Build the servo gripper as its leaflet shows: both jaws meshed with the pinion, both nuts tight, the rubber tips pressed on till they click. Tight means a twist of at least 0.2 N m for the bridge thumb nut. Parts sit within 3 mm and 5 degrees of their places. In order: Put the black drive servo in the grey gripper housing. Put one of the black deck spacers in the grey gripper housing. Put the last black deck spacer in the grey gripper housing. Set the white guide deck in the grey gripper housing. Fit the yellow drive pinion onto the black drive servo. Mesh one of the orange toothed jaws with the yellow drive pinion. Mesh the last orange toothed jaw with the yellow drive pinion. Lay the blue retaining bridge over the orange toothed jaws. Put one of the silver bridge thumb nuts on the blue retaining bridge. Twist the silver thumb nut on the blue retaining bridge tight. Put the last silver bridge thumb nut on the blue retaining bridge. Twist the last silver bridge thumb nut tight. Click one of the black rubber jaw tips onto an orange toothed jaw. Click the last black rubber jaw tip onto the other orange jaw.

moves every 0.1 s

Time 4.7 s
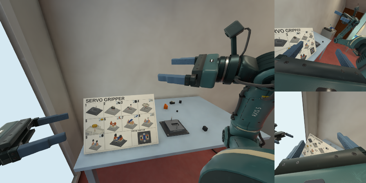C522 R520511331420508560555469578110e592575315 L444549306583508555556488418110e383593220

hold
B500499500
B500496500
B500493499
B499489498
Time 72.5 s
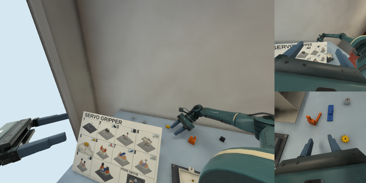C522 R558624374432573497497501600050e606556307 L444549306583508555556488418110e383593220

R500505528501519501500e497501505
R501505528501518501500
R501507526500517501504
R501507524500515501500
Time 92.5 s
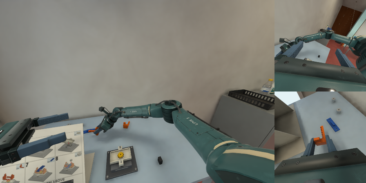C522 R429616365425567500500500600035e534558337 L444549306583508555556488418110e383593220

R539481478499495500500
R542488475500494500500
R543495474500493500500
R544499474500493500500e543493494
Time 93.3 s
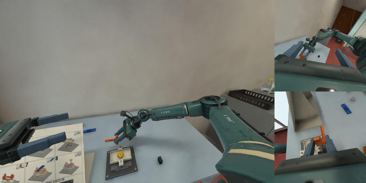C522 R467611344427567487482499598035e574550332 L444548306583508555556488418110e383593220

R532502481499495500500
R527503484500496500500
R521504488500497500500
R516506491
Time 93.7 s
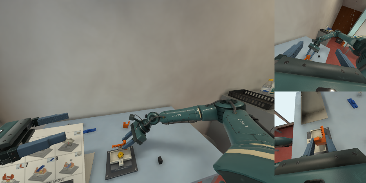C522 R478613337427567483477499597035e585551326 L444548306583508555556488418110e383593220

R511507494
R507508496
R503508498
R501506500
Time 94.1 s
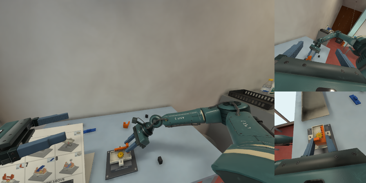C522 R480616336427567483477500597035e588552325 L444548306583508555556488418110e383593220

hold
hold
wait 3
R499503500
R499505499
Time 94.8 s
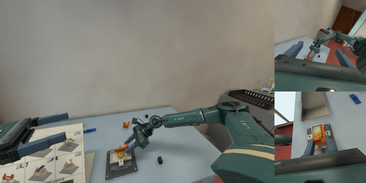C522 R480617336427567483477500597035e587553325 L444548306583508555556488418110e383593220

R500507499
R500507500
R500507501
R500508501
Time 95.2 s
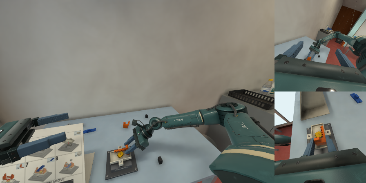C522 R480619336427566483477499597035e587554325 L444548306583508555556488418110e383593220

R501508500500500499500
R501508500
R501507500
hold
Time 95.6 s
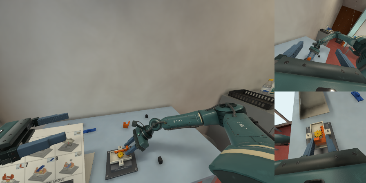C522 R480621336427567483477500597035e586555325 L444548306583508555556488418110e383593220

hold
hold
R500500500500500500510
R500500500500500500507
hold
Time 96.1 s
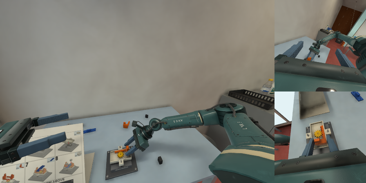C522 R480621336427567483477500597044e586555325 L444548306583508555556488418110e383593220

hold
hold
hold
R509492502
R517484505
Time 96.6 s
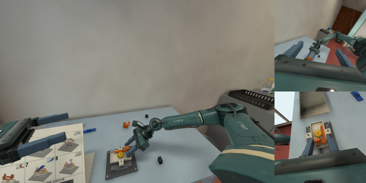C522 R482620336427567483477500597042e588554324 L444548306583508555556488418110e383593220

R518479511
R514479519500501500500
R503488533500505499500e497494503
R491498545500509498497e482496514
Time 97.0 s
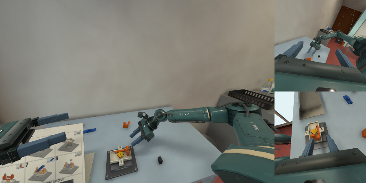C522 R487612345427567486480499598042e591551322 L444548306583508555556488418110e383593220

R486505549500511498500
R486508550500512498500
R487508550500513499500
R487508549500512499500
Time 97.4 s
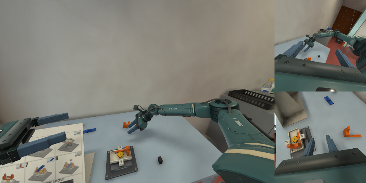C522 R481615367427569497497501600039e580553329 L444548306583508555556488418110e383593220

R488509545500511498500
R489510540501510498497
R492509533501508499500
R493509527500506499500
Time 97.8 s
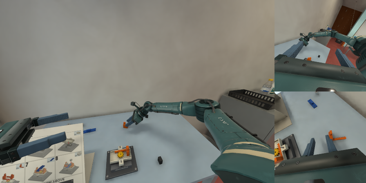C522 R476618385429570507511501599036e569555334 L444548306583508555556488418110e383593220

R494509522500505499500
R496508517
R498507512501502500500
R498506508
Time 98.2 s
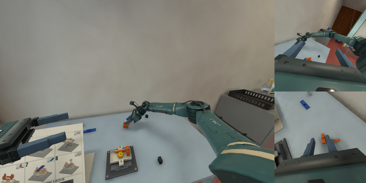C522 R474622392430571511516501599036e562559335 L444548306583508555556488418110e383593220

R498504506500501500500
R498503503
hold
hold
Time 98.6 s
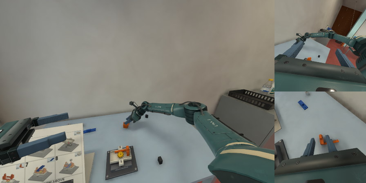C522 R473623394430571511517501599036e560560336 L444548306583508555556488418110e383593220

hold
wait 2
R497507501
R493514502
R493516501
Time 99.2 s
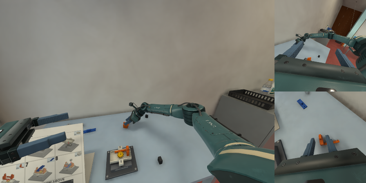C522 R472626394430571511517501599036e557562336 L444548306583508555556488418110e383593220

R496514501
R497513501
R498513500
R498508500
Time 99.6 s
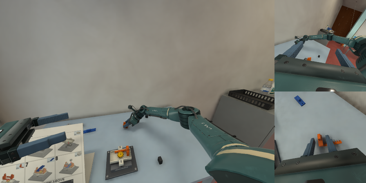C522 R470633395430571511517501599036e554566335 L444548306583508555556488418110e383593220

hold
hold
R501500500500500500464
hold
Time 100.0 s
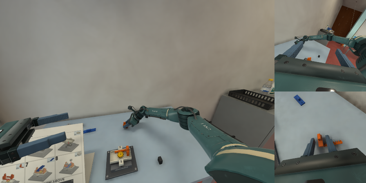C522 R470633395430571511517501599032e554566335 L444548306583508555556488418110e383593220

hold
hold
hold
hold
